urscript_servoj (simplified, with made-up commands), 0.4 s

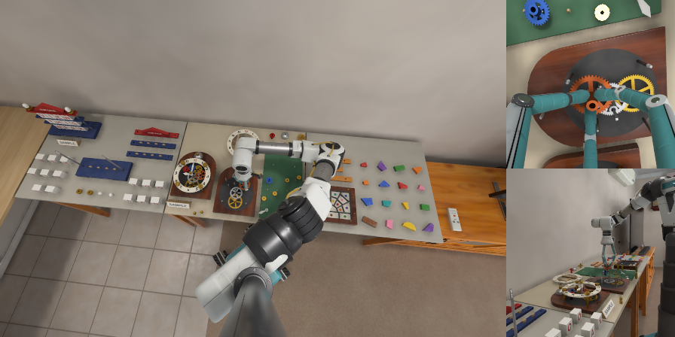R joints 24 60 -44 120 -122 90 133, 342 -243 128, 0 0 -100, -7 100 0, 8, tips 0 -8 199, 9 6 199, -11 6 200. Torso joints 508. Base. Head -39 67. Camera 20 -47 1228, 30 -24 -92, -62 -78 0
servoj([0.4230, 1.0539, -0.7693, 2.0991, -2.1225, 1.5779, 2.3274])
rq_move(243)
set_thumb([0.000, -0.008, 0.199])
set_index([0.009, 0.006, 0.199])
set_middle([-0.011, 0.006, 0.200])
set_torso([0.508])
set_base([0.000, 0.000, 0.0000])
set_head([-0.6742, 1.1699])

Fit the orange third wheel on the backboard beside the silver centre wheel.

servoj([0.3994, 1.0081, -0.7852, 2.0927, -2.1730, 1.5799, 2.4234])
rq_move(249)
set_thumb([0.000, 0.006, 0.193])
set_index([-0.008, -0.003, 0.192])
set_middle([0.009, -0.005, 0.190])
set_base([0.000, 0.000, 0.0001])
